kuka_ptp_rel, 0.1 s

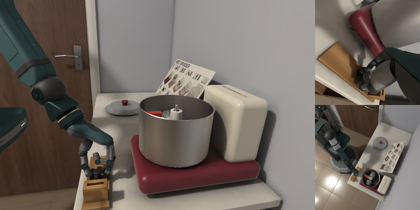R joints 25 11 134 -6 -28, 476 -193 812, -1 -30 -95, 100 -4 0, 19, tips 15 23 124, 15 69 125, 7 44 73. Torso joints 477. Base. Camera 556 -629 1149, 15 93 -33, 99 -14 4

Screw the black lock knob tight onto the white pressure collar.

GRIP(2.9)
SET_thumb({thumb_x 0.0, thumb_y 1.4, thumb_z -0.2})
SET_index({index_x 0.2, index_y -1.6, index_z -0.3})
SET_middle({middle_x 0.0, middle_y 0.1, middle_z -1.1})
